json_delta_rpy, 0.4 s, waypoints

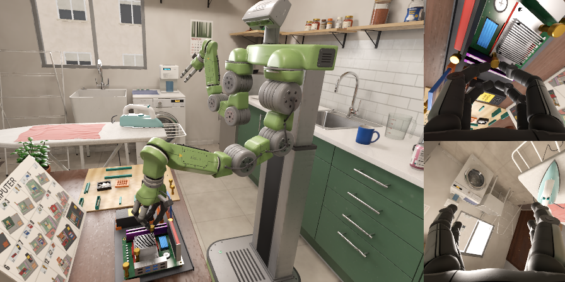R 222 -632 1237, 24 -75 -62, 74 56 -39, 126, tips 18 -74 147, 18 74 147, -18 74 147, -18 -74 147. L 557 269 844, 13 -11 -98, 85 52 6, 13, tips 20 14 145, 18 -15 146, -18 -8 144, -18 8 143. Base. Camera 577 987 1381, -28 -90 -34, -96 29 4

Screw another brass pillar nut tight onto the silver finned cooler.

{"right": {"position": {"x": 0.2, "y": 1.1, "z": 0.6}, "rotation": {"roll": -0.1, "pitch": 0.0, "yaw": 0.0}, "thumb": {"thumb_x": 0.0, "thumb_y": 0.1, "thumb_z": 0.1}, "middle": {"middle_x": 0.0, "middle_y": -0.1, "middle_z": 0.1}, "ring": {"ring_x": 0.0, "ring_y": 0.1, "ring_z": 0.0}}, "left": {"position": {"x": -0.4, "y": 1.7, "z": -6.3}, "rotation": {"roll": 0.1, "pitch": 0.0, "yaw": 1.7}, "grip": 0.16, "thumb": {"thumb_x": 0.0, "thumb_y": 3.5, "thumb_z": 0.2}, "index": {"index_x": 0.0, "index_y": -2.3, "index_z": -0.1}, "middle": {"middle_x": 0.0, "middle_y": -2.5, "middle_z": 0.1}, "ring": {"ring_x": 0.0, "ring_y": 3.0, "ring_z": 0.1}}, "base": {"forward": -0.1, "left": 0.1, "turn_left": 0.0}}
